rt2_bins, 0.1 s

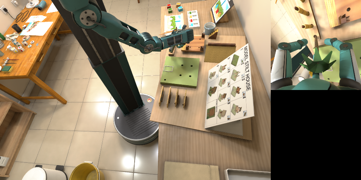R -17 463 117, -33 0 -94, 94 -6 -33, 57, tips 0 -36 152, 32 19 152, -33 19 153. Base. Camera 715 -32 975, -55 8 -83, 45 87 -20

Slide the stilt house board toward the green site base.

0 128 128 128 128 128 128 192 128 131 128 126 127 128 130 127 128 128 128 128
